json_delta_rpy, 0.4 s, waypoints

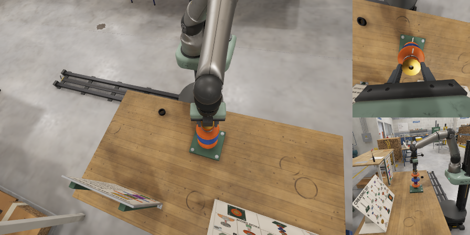R 550 214 1027, 0 0 -100, -26 97 0, 49. Base. Camera 801 280 1632, -36 -28 -89, -33 93 -16

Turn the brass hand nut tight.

{"arm": {"position": {"x": -0.4, "y": 0.9, "z": -2.0}, "rotation": {"roll": 0.0, "pitch": 0.0, "yaw": -1.5}, "grip": 0.58}, "base": {"forward": 0.0, "left": -0.2, "turn_left": 0.0}}
